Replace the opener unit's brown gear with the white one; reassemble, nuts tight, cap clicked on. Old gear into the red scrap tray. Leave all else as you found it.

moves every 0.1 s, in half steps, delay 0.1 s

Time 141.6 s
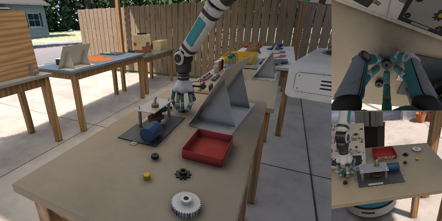C522 R513604513500600500407500464039t500472647i526492646m516522647r484522647l474491646e563468459

R489412483500498500500
R477408470500496500500
R463416453499494498500
R452430441497494499500
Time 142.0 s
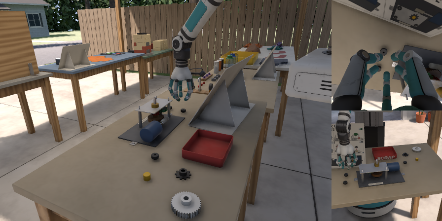C522 R509586508500600501408500462043t500471647i528491646m517524647r483523647l472491646e564455452

R444448432498494501500
R440458427500494500500
R438464424500494500500
R438468424
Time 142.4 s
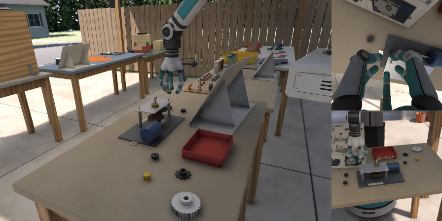C522 R497576494500600501409500458043t500471647i528491646m517524647r483523647l472491646e560450442

R444476429498496501500
R451482439498494501500
R459492451
R468506461500496500500
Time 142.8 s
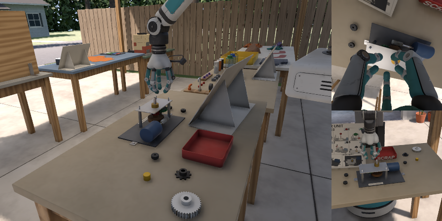C522 R485571479500600500411500454043t500471647i528491646m517524647r483523647l472491646e556450436

R483530478
R496550491
R502554499
R503548501t500502500i499500500m499498500r501498500l501501500
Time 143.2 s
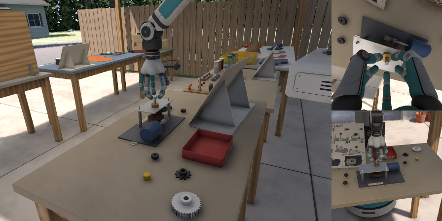C522 R481579475500600500412500453043t500471647i528491646m517524647r483523647l472491646e552455436

R503534501t500505500i496501500m497496500r503496500l504502500
R504522499t500505500r503496500
Rt500505500i496501500m497496500r503496500l504501500
Rt500505500i496501500m496496500r503495500l504501500
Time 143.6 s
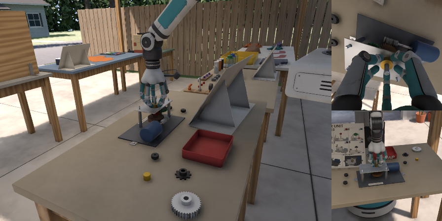C522 R481586475500600500412500453034t500475647i525492646m515520647r485520647l475492646e550459437

R503498501t500505500i496501500m497496500r503496500l504501500
Rt500500499i496501500m496495499r504495499l504501500
Rt500500499i496502500m499499499r501499499l504501500
Ri496502500l502501500
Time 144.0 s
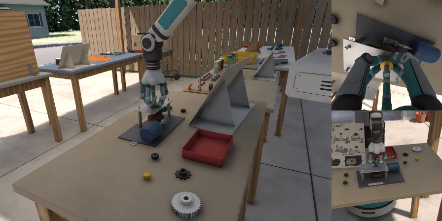C522 R481586475500600500412500453028t500477647i521493647m513518648r488517647l478493647e550459437

Rt500506498i496502498m496494497r504495497l505502498
Rt500512495i488504493m490487492r510487492l513505493
Rt500516492i480506487m485480487r514481487l521507487
Rt500516491i479506487m485480486r515480486l522507486
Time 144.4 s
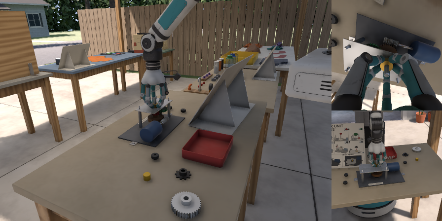C522 R481586475500600500412500453025t500479646i519494646m512517647r488516646l480493646e550459437

Rr514481486l521507487
Ri480506488
Rl520508488
R503494501
R503482501
R503468501
R503454501
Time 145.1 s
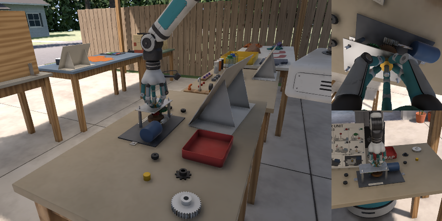C522 R481584475500600500412500453025t500479646i519494646m512517646r489516646l481493646e551457436

R503442501
R503436501
R501440497t500515492i480505488r514481487l520509487
R494452480
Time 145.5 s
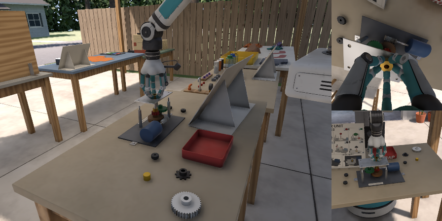C522 R481573475500600500412500453025t500479646i519494646m512517646r489516646l481493646e555451434

R483466461
R473484436
R466500419
R462514409
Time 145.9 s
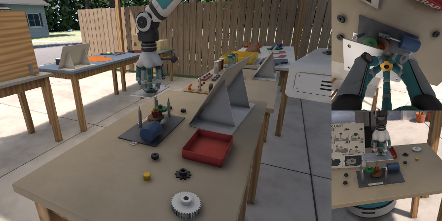C522 R476568465500600500412500453025t500479646i519494646m512517646r489516647l480493646e553449428

R458520407
R458522407
R458522407
R461522408
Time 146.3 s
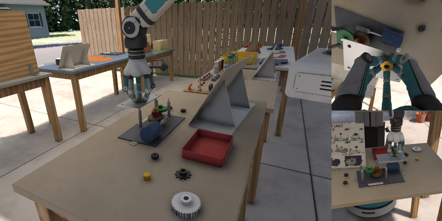C522 R466573445500600500412500453025t500479646i519494646m512517646r489516647l480493646e547453419

R460520406
R460522406
R461524408
R461530411
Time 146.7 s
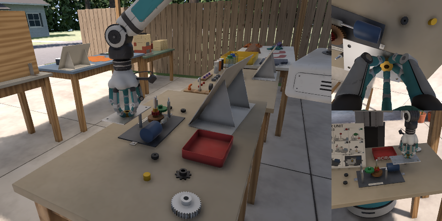C522 R457578425500600501412501453025t500479646i519494646m512517646r489516647l480493646e540460410

R463538414
R468554425m486481487l520510487
R475566439
R485572460
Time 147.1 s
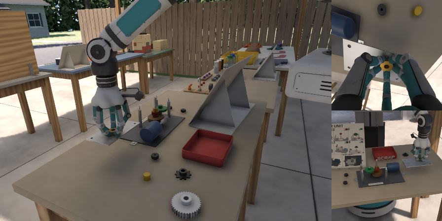C522 R449589408501600501412501453025t500479646i519494646m512517647r489516647l480494646e534473403

R491570477
R498560489
R502546496
R502530499
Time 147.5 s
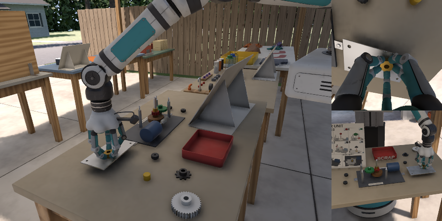C522 R447604403501600500412501453025t500479646i519494646m512516647r489516647l480494646e531484401

R503520501t500512494i484504491m489486491r510485490l515507491
R503510501t500504498i494501497m496495497r504495497l505503497
Rt500499500i501500500m501500500r500501500l499500500
hold
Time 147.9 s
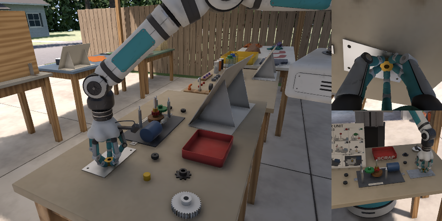C522 R446608403500600500412500453026t500478646i520493646m513517647r488516647l480493646e531487401

R503498501500498500500m500501500r500501500
Rt500499500i500500499r499500500l499500500
Rt500497499i502499499m501502499r498502499l497499499
Rt500494499i505498499m503505499r495506499l494498499
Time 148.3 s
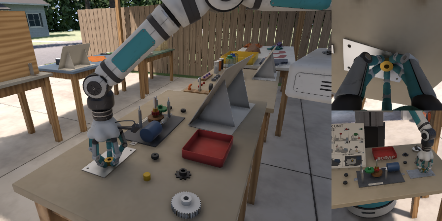C522 R446608403500600500412500452030t500477647i522493646m514518647r487518647l478493646e531487401

Rt500495500i506498500l495499500
Rt500498501i504499501r497504500l497499501
hold
hold
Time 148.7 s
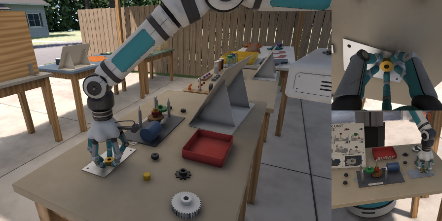C522 R446608403500600500412500452041t500472647i527491646m517523646r483523646l473491647e531487401

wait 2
R503482501
R504466502t500502500i499500500m500499500r500499500l502501500
R509454513t500503500i496501500m498497500r502497500l503501500
R516450528t500504498i495501498m497496498r503496498l505502498
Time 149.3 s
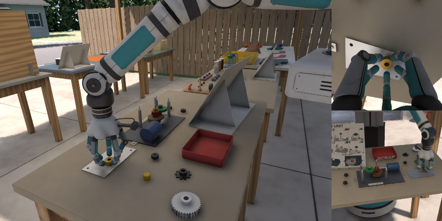C522 R447604404500600500412500452040t500473647i527491646m517523646r483523646l474491647e532482402

R526448552t500501500i499500500m500500501r500500501l501500500
R538452573t500501500i499500500m499499500r501499500l501500500
R544454589t500503499i495502498m497496498r503496498l505502498
R546456592t500500501i500500501m499500500r500500501l500500501
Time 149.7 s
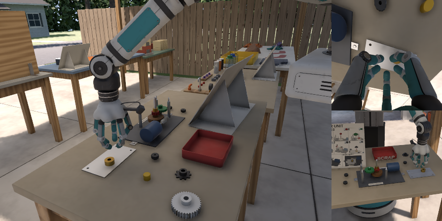C522 R453594416500600500412500452035t500476646i524492646m515521646r485521646l476492646e536469409

R547456594t500501500i499501500m499499500r501499500l502501500
R548458595t500505498i494502497m496494497r504495497l506502497
R548458595500502500500t500499500i501500501m500500501r500500501l499500501
R547458594l497499501
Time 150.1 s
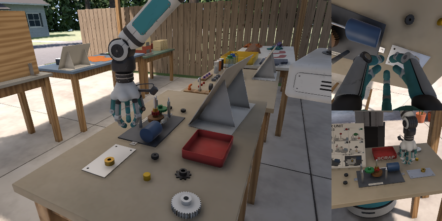C522 R462585436499600500412500453026t500479645i519494644m512517644r488517644l481494645e543459418

R545456595
R545458595
R546460592
R545464588
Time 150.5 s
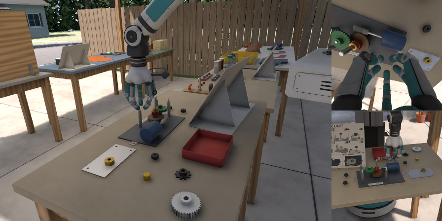C522 R472576456499600500412499453032t500476646i523493647m514519646r486519647l477493647e550452427

R541470581
R535482568
R527504550
R518524534
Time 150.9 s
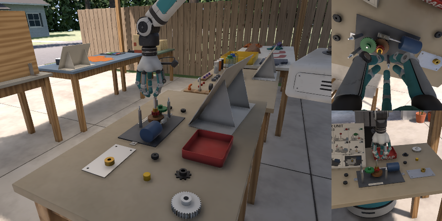C522 R479572472499600500412499453032t500476646i523493647m514519646r486519647l477492647e554451434

R510548518
R503564505
R502566499
R503554498t500501500i498501500m499499500r502498500l502500500
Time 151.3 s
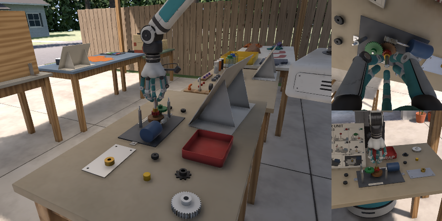C522 R481583475500600500412500453032t500476646i523493647m514519646r486519647l477492647e551458437

R504538499t500505500i495502500m497496500r503495500l505501500
R503524501r504495500
R503510501t500505500i494501500m497496500r504495499l505502500
Rt500505500i494501500m497496500r504495499l505502500
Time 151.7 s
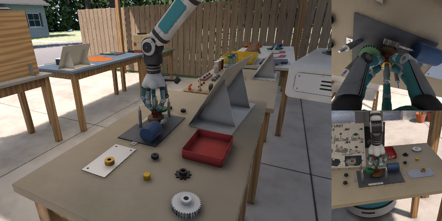C522 R481591475500600500412500453024t500480646i519494647m512516647r489515647l481493647e549462438

Rt500505500i494502500m497496500r503495500l505502500
Rt500501500i499501499m497495500r500499500l505502500
Rt500503498i495502497m497496497r503496497l504502497
Rt500508495i488504492m493491493r507490492l511504493
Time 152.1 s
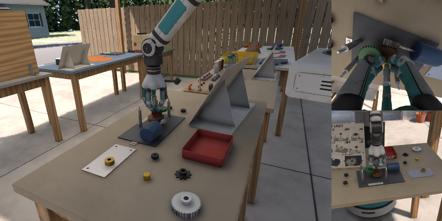C522 R481591475500600500412500453018t500482647i516495647m510514648r490513647l484495648e549461438

Rt500513493i481506489m490486489r511485489l517506489
R503484501t500513493i481506489m489485489r511485489l517506489
R503468501
R503454501
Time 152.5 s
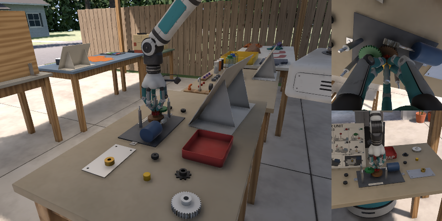C522 R481588475500600500412500453016t500484646i515495647m509513646r491512646l485495646e550460437

R504446499
R503442501m490485489
R502442499
R504448492
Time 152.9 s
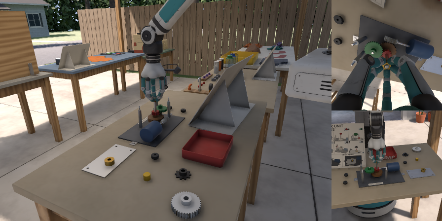C522 R481577475500600500412500453016t500484646i515495647m509513646r491512646l485495646e553453435

R506456484
R508478463499502498500
R510500440499504498500
R512520419500504500500
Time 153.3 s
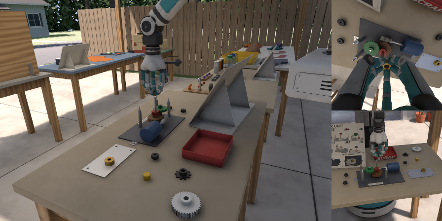C522 R482572468500600500411500454016t500484646i515495647m509513646r491512646l485495646e555448431

R514530408500504500500
R517534404500504500500
R515538405500504500500i481505488l516507490
R515540405498506501500
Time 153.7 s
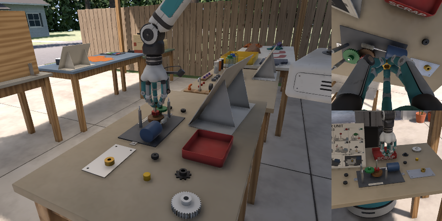C522 R484579447500600500410500457016t500484646i515495647m509513646r492512646l485495646e553446422

R515540405498506501500
R517538404500504500500
R515538402500504500500
R515538402498506501500
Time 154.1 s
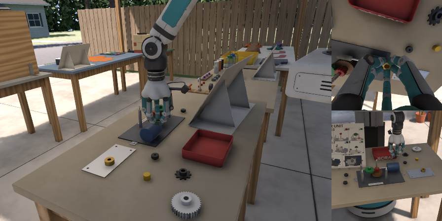C522 R487588427500600501408500461016t500484646i515495646m509513646r492512646l485495646e550446413

R515540405498506501500
R514540408
R514538411500504500500i481504489m491484489r510485489l515507490
R513536421
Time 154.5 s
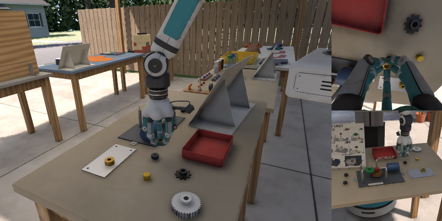C522 R489597407500600501407500464016t500484646i515495647m509513646r492512646l485495646e546450403

R512536436498504501500
R509538457
R507536476
R503528491
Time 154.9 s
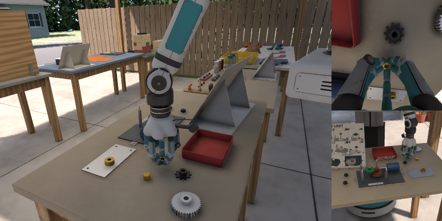C522 R490606397500600500406500466015t500484646i515495647m510513646r492512646l485495646e543455397

R502518496t500509495i486504492m492488492r507489493l512505493
R502510499t500503499i495501498m497496498r503496498l504502498
Rt500499500i501500500m501500500r500501500l499500500
hold
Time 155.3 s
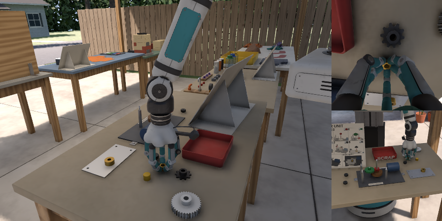C522 R490609396500600500406500466018t500482647i516494647m510513647r491513646l484494646e541457397

Rt500499499m500501499r500501499
R503498501i500500499m500501499r499500499l499500499
Rt500497500i502499500m502502500r498502500l497499500
Rt500495500i506498499m503504500r496505500l495498500
hold
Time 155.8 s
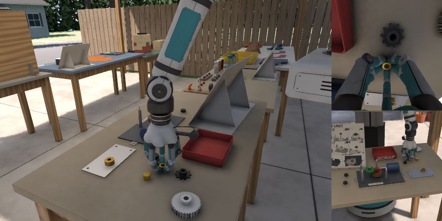C522 R490609396500600500406500466022t500480646i518494647m512515646r490515646l482494646e541457397

Rt500498500i504499500r497503500l497499500
hold
Rr499500501
hold
Ri499500500
hold
R503496501
R503484501
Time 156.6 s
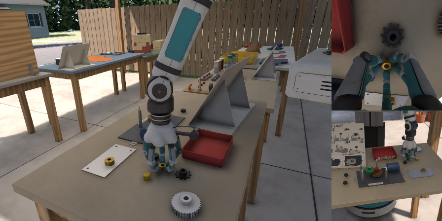C522 R490609396500600500406500466030t500477646i522493647m514518646r486519647l478492646e541457397

R502468503
R502452513500502500500
R501446530500506500500
R500444556500508500500
